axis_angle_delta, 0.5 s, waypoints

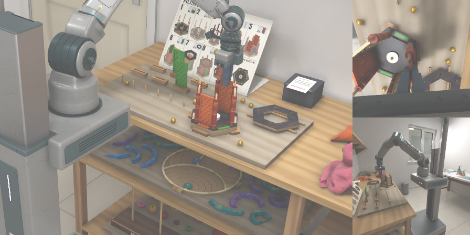R 530 -249 157, 0 0 -100, 100 0 0, 4. Base. Camera -1044 -1118 1027, 72 49 -50, 58 -81 5

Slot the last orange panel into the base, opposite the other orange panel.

position: 0.0 0.0 -1.2; gripper: 0.0
base: 0.0 0.0 0.0
